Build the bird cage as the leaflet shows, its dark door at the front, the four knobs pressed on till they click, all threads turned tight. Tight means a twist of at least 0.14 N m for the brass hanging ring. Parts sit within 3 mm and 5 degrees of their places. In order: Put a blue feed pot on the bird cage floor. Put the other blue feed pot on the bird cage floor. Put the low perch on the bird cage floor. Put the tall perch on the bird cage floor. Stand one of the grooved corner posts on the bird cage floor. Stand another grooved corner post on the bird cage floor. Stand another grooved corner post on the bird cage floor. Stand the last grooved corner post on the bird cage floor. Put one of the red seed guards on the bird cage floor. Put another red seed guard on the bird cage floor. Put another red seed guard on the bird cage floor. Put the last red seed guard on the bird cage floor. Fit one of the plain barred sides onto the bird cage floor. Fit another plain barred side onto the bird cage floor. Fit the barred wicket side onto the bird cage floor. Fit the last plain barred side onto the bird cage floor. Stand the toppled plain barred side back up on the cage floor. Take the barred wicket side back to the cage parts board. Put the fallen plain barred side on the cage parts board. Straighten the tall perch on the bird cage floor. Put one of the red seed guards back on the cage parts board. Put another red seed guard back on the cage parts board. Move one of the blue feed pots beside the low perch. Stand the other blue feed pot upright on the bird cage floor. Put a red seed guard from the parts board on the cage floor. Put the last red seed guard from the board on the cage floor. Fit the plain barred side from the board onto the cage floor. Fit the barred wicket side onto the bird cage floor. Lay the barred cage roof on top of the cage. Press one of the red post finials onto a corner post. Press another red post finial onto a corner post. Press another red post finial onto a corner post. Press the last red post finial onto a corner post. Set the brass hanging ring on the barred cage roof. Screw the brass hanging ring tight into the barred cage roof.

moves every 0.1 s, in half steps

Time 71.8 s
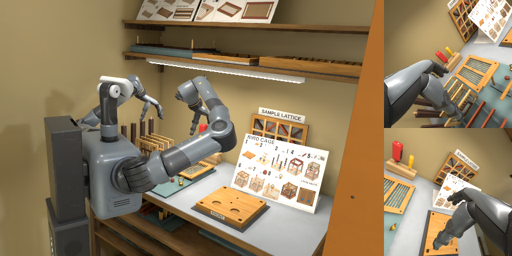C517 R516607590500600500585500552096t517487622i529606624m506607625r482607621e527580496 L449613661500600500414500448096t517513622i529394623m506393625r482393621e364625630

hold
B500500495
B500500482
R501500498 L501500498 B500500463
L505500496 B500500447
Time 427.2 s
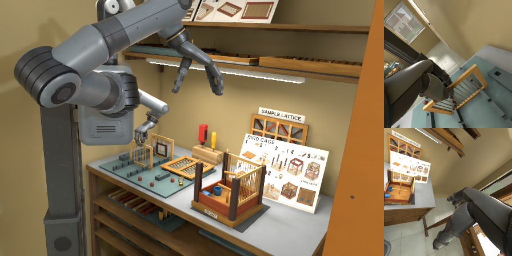C517 R503538469500600500598500521096t517487622i529606623m506607625r482607621e431524397 L433653665496600494569507572001t518462623i524445625m506446624r487464561e397560638

L500502500t500501500i500501500m500501500
Li500499500m500499500
Lt500501500i500499500m500498500
Lt500501500i500498500m500498500
Lt500502500i500497500m500497500
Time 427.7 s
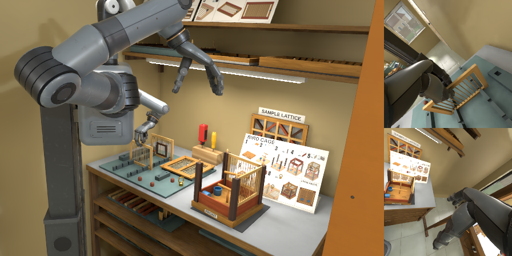C517 R503538470500600500598500521096t517487622i529606623m506607625r482607621e431524397 L433653665496600494569507572006t518465624i524442625m506443625r487464561e397560638

Lt500508500i501491500m500491500r500499503
Lt500509500i501490500m500489500r500498504
Lt499507500i501493500m500492500r500497505
hold
Lr500498502
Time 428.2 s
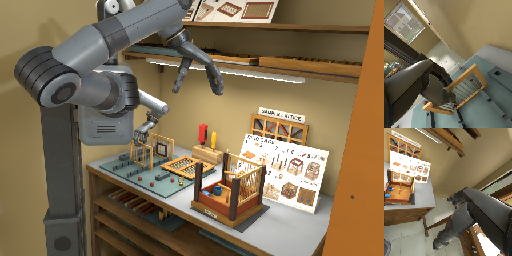C517 R503538470500600500598500521096t517487622i529606623m506607625r482607621e431524397 L433653665496600494569507572025t517474624i525432625m506433625r487461566e397560638

hold
L500488500
L500470500e498468503
L506452492
L516442482501498498500
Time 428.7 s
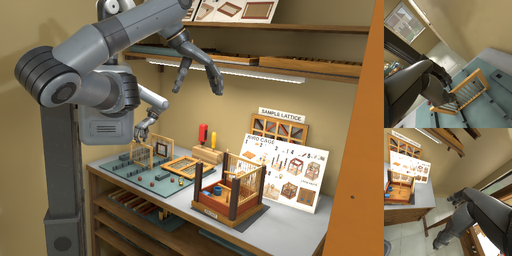C517 R503538470500600500598500521096t517487622i529606623m506607625r482607621e431524397 L434646664496600495569506573025t517474624i525432625m506433625r487460566e397554638

L535444466504494495500
L555456449506492495500
L571466438506490495500
L576474434508490493500e512488504
L579480434508490493500
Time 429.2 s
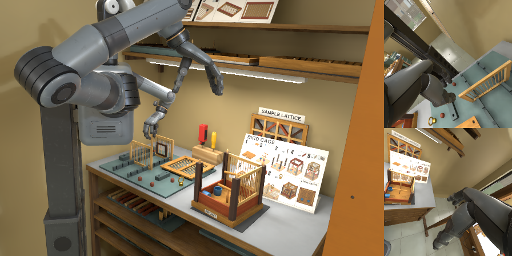C517 R503538470500600500598500521096t517487622i529606623m506607625r482607621e431524397 L452636649502600502563497578025t517474624i525432625m506433625r487460566e396546639

L579484434506492492500
L582486434506492492500
L583488435508492493500
L584488438508492493500
L585488439506492492500
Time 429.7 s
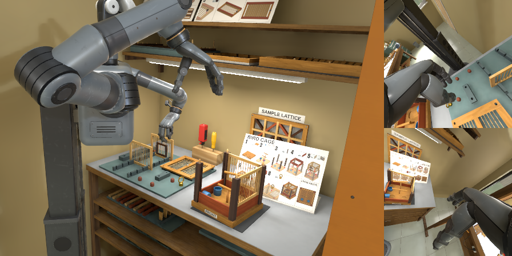C517 R503538469500600500598500521096t517487622i529606623m506607625r482607621e431524397 L474632631507599510556488582025t517474624i525432625m506433625r487460566e406548641

L585490439506494492500
L586492442506494492500
L586494442505494494500
L587494440506494495500
L587494440506496495500
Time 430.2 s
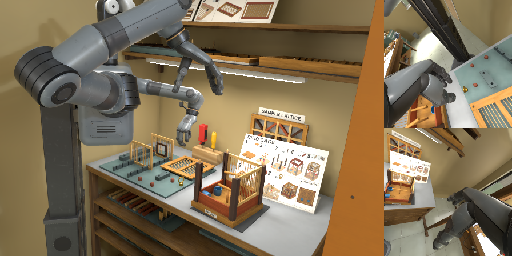C517 R503538470500600500598500521096t517487622i529606623m506607625r482607621e431524397 L498630615511598517551480584025t517474624i525432625m506433625r487460566e421565642

L589496441505496494500
L589496441505496494500
L587496443505498496500
L588496446505498496500
L588496446504498495500
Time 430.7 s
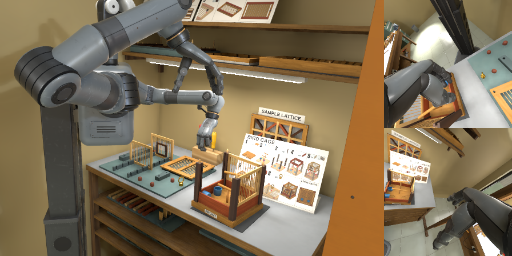C517 R503538470500600500598500521096t517487622i529606623m506607625r482607621e431524397 L523629599514597522548474584025t517474624i525432625m506433625r487460566e445577635

L589496444504498495500
L588496446504498495500
L588496446504498495500
L589498447
L585506449502500497500
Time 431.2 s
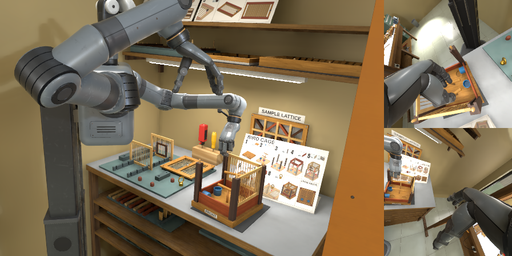C517 R503538470500600500598500521096t517487622i529606623m506607625r482607621e431524397 L548628584516596525546471584025t517474624i525432625m506433625r487460566e469579620

L579522454
L558540466501500496500
L526556485
L506558499
L498550506
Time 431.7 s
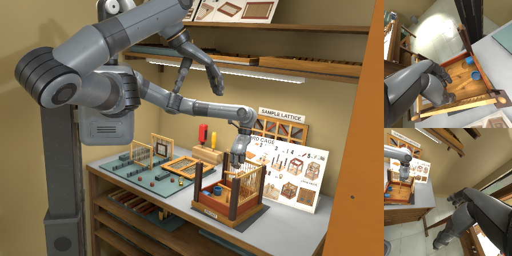C517 R503538469500600500598500521096t517487622i529606623m506607625r482607621e431524397 L558640578517595526546469583025t517474624i525432625m506433625r487460566e480580607

L498532506
L499514502
hold
hold
hold
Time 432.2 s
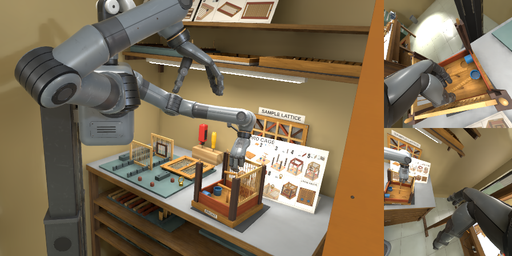C517 R503538469500600500598500521096t517487622i529606623m506607625r482607621e431524397 L558643578518595526546469583025t517474624i525432625m506433625r487460566e480581607

hold
hold
hold
L500514500
L500526503499500502500
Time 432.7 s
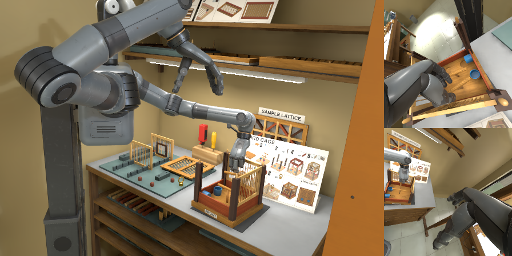C517 R503538470500600500598500521096t517487622i529606623m506607625r482607621e431524397 L558645579517595526546469583025t517474624i525432625m506433625r487460566e480582606

L500530503
L499528502
L499524502498500499500
L499518502
L500510500
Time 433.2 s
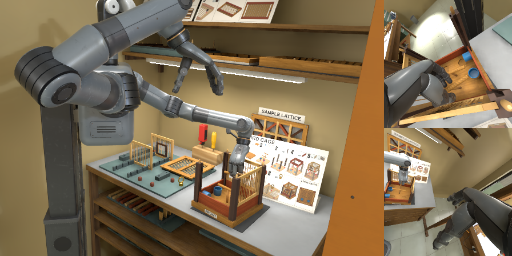C517 R503538470500600500598500521096t517487622i529606623m506607625r482607621e431524397 L558651579517595525546470584025t517474624i525432625m506433625r487460566e480583604

hold
hold
hold
Lt500494500i499506500m500506500
hold
Lt500494500i499507500m500506500
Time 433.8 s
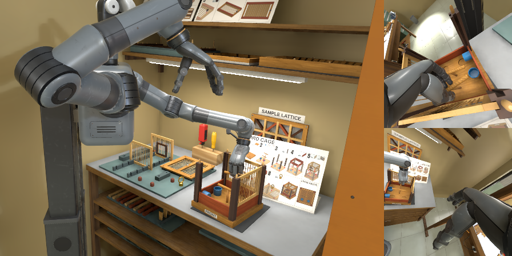C517 R503538470500600500598500521096t517487622i529606623m506607625r482607621e431524397 L558652579517595525546470584016t517470624i525437625m506438625r487460566e480584604

Lt500495500i499507500m500506500
Lt500495500i499507500m500503500
Lt500495500i500501499m500500499
Lt500495500
Lt501494498i499508498m500505498
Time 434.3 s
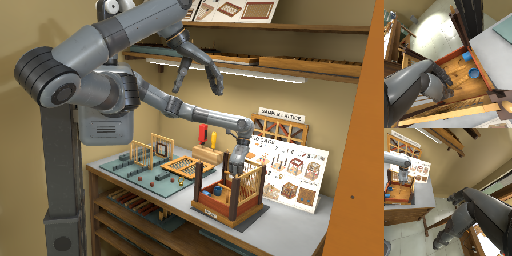C517 R503538469500600500598500521096t517487622i529606623m506607625r482607621e431524397 L558652579517595525546470584008t517464624i525439625m506439625r487460566e480584604

Lt502483494i499515496m500512496r500499498
R500500500 Lt504473487i498521493m500517493r500500497
Lt504469485i498521491m500516492r500500497
Lt504475488i499518493m500513494r500500497
Lt503484493i499511496m500509496r500500497
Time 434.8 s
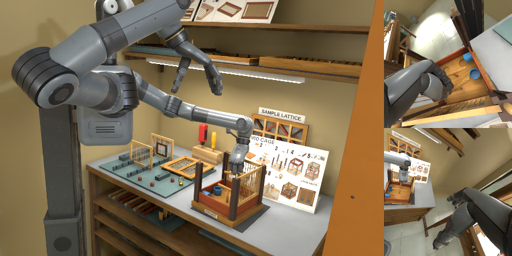C517 R502538469500600500598500521096t517487622i529606623m506607625r482607621e431524397 L558650578518595524546470584000t516456621i524448624m506446623r487460562e480583604

Lt503489496i499508497m500506497r500500497
Lt502494498i500505498m500504498r500499498
L501510506502500501500t502499500i500503499m500501500
L502510501504500501500t502501500i500502499r500500501
L503510500507500500500r500500502
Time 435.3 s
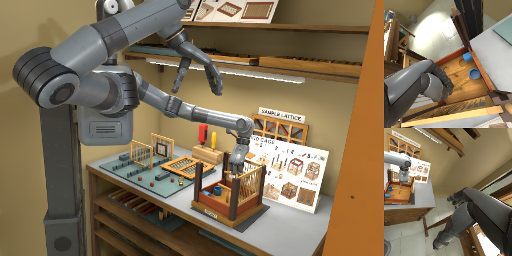C517 R503538469500600500598500521096t517487622i529606623m506607625r482607621e431524397 L558650578518595526546468583000t516458622i524448624m506446624r487459561e480583604

L502508497506500502500r500500502
L502506494506500502500t501499500r500500502
L502506494507500500500
L501506496
hold
